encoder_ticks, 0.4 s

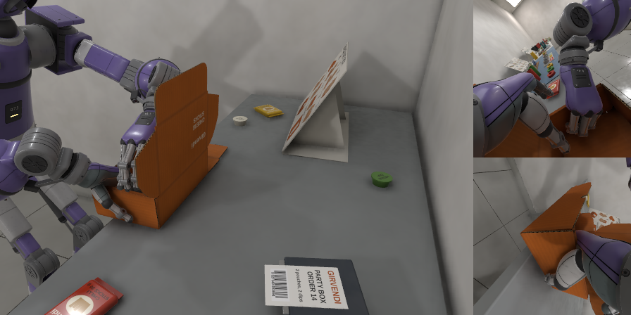R joints 71 38 -33 97 67 -66 -80, 613 -152 871, 65 -4 -75, -8 99 -13, 9, tips 14 34 123, 20 59 124, 3 58 124, -12 56 121. L joints 102 4 -53 57 85 -64 -44, 625 -127 956, 10 -25 -96, -15 95 -26, 94, tips 15 7 125, 23 -100 126, 4 -103 125, -13 -100 123. Torso joints 374. Base. Camera 1081 -598 1336, -39 79 -47, 90 44 0
2852,2480,1671,3148,2810,1302,1143,9,14,34,123,20,59,124,3,58,124,-12,56,121,3205,2094,1443,2697,3013,1318,1552,94,15,7,125,23,-100,126,4,-103,125,-13,-100,123,374,0,0,2048

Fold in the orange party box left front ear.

2854,2482,1671,3151,2814,1298,1141,63,15,4,123,22,95,123,3,82,125,-12,82,122,3156,2281,1437,3018,2947,1322,1816,96,15,9,124,21,-103,125,4,-102,126,-13,-103,122,374,0,0,2048
